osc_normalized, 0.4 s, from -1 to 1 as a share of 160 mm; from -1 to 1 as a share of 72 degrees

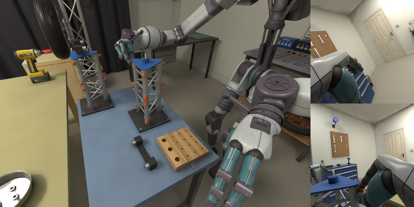R 661 -179 1021, -10 79 -60, 72 47 50, 2, tips 22 42 153, 24 73 155, 9 56 79. L 613 445 963, 50 25 -83, -67 -49 -55, 112, tips 21 8 153, 33 -122 155, 9 -126 154. Base. Camera 797 528 1283, -29 -75 -60, -93 36 -1

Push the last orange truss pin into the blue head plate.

[0.000, 0.000, 0.000, 0.000, 0.000, 0.000, 0.91, 0.004, -0.016, 0.001, 0.000, 0.016, 0.001, 0.000, 0.000, 0.000, 0.297, -0.193, -0.148, -0.123, -0.043, 0.128, -0.34, 0.001, -0.089, 0.001, -0.001, 0.087, 0.000, -0.001, 0.085, 0.000, 0.000, 0.000, 0.000]
